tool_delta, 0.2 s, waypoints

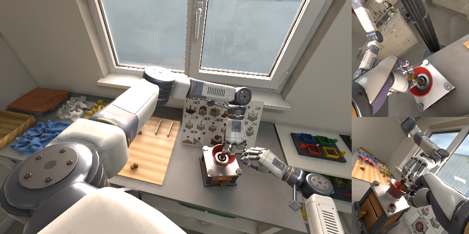R 290 572 331, -52 70 49, -51 -72 47, 2, tips 15 38 124, 21 55 126, 4 55 126, -13 56 121, -27 58 109. L 214 541 375, 0 100 0, 12 0 99, 13, tips 20 -35 123, 25 -63 125, 3 -62 124, -10 -40 60, -21 -39 54. Base. Camera 756, 0 69 72, 100 0 0

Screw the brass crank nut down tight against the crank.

R500500500500500500501t500500500i500500500m500500500r500500500l500500500 L499500499500500503487t495472487i496515495m502515494r500499497l500500498 B500500500
